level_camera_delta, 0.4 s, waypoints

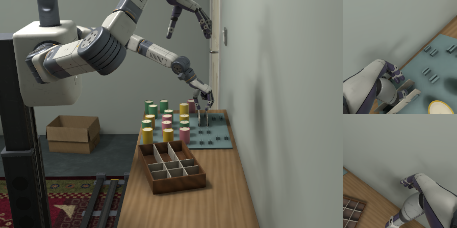R 47 236 1356, 0 100 0, 100 0 6, 96, tips 15 -12 123, 21 106 124, 4 106 125, -13 107 122, -28 104 102. L 134 682 1943, 0 100 -1, -98 0 19, 21, tips 15 -28 124, 24 -65 125, 6 -65 125, -10 -40 66, -21 -39 60. Base. Camera 786, -1 34 94, 100 2 0

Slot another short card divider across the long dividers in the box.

R500500500 L521526567501482500499t500501500i500500500m500500500l501500499 B500500500
